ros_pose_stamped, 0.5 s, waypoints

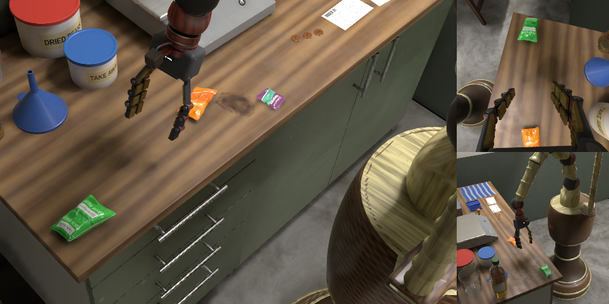R 545 243 93, 1 38 -93, 97 21 10, 84. Camera -90 768 1032, 40 -48 -78, -71 -70 6
pose: {position: {x: 0.5447, y: 0.2432, z: 0.0931}, orientation: {x: -0.608, y: -0.770, z: -0.153, w: 0.114}}
gripper: {position: 0.0842}

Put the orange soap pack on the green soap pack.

pose: {position: {x: 0.5774, y: 0.0861, z: 0.0703}, orientation: {x: -0.571, y: -0.799, z: -0.145, w: 0.123}}
